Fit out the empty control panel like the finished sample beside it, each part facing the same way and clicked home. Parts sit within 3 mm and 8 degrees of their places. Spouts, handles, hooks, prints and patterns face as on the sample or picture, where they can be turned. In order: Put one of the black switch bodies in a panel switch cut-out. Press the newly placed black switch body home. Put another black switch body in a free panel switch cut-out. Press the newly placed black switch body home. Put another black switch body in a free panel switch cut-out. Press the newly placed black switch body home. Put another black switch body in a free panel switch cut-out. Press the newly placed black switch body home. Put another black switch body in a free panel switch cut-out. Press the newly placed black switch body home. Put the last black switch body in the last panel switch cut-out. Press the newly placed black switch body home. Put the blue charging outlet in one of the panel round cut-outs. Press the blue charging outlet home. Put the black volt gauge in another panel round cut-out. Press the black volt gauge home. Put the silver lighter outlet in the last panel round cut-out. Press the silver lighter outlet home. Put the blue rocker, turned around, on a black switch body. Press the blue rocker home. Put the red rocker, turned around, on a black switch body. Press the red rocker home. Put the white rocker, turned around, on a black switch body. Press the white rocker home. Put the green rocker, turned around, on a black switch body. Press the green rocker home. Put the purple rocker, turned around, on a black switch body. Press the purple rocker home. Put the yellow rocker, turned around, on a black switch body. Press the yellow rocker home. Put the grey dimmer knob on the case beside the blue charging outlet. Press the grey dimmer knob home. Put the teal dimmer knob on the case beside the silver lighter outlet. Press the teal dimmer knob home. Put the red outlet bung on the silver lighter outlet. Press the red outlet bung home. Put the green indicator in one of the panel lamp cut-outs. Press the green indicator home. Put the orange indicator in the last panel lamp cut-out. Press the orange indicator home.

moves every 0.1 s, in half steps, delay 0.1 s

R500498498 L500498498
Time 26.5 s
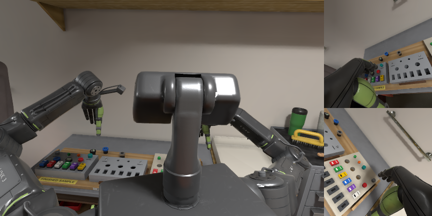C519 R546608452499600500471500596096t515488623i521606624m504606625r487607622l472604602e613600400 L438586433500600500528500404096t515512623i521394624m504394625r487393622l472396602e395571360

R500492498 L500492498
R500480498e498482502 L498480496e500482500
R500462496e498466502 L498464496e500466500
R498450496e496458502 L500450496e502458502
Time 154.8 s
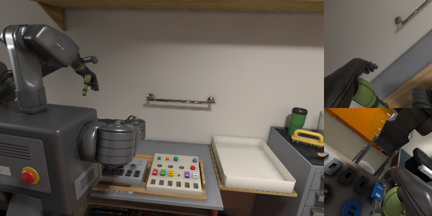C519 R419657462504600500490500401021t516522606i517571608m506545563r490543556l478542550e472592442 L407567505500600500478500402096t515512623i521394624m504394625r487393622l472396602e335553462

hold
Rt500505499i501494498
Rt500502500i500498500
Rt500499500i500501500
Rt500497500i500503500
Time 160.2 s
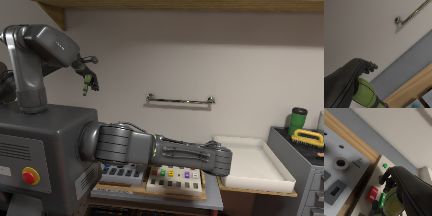C519 R492657467498600501508499600026t517518606i517575608m506543574r490540566l479539560e544591386 L407567505500600500478500402096t515512623i521394624m504394625r487393622l472396602e335553462

R500506498500502498500
hold
R498498498500500500500
hold
R498508498
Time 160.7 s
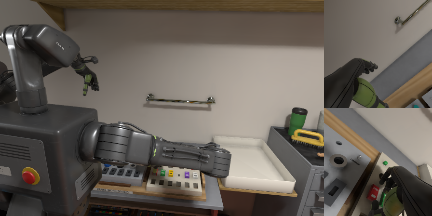C519 R493659467499600501510500600026t517518606i517575608m506543574r490540566l479539560e543593387 L407567505500600500478500402096t515512623i521394624m504394625r487393622l472396602e335553462

R498518498500498500500
R498522498
R498520498
hold
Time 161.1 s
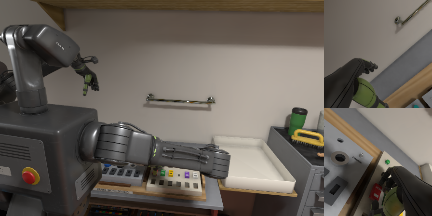C519 R493662467499600500509500600026t517518606i517575608m506543574r490540566l479539560e543594387 L407567505500600500478500402096t515512623i521394624m504394625r487393622l472396602e335553462

R500502498
R500498498
hold
Rt500505500i500495500
hold
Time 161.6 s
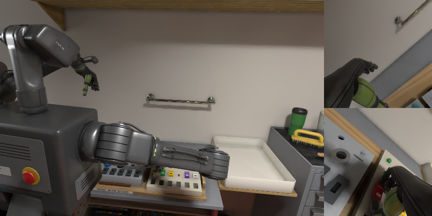C519 R493664467499600500509500600026t517518606i517575608m506543574r490540566l479539560e542595387 L407567505500600500478500402096t515512623i521394624m504394625r487393622l472396602e335553462

Ri500498500
Rt500498500i500499499
Rt500500499i501496498m500500499r500500499l500500499
Rt500504499i501493498m500500497r500500497l501500497
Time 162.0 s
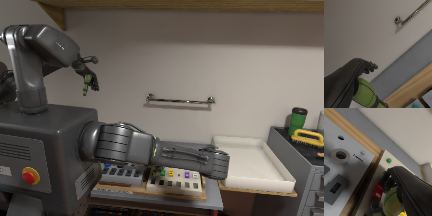C519 R493664467499600500509500600022t516521607i516573608m506543574r490540566l479539560e542595387 L407567505500600500478500402096t515512623i521394624m504394625r487393622l472396602e335553462

Rt500506499i501492498
Rm500500497r500500497l501501497
Rt500506498i501492497m500500497r500500497l501501497
Rm500500497
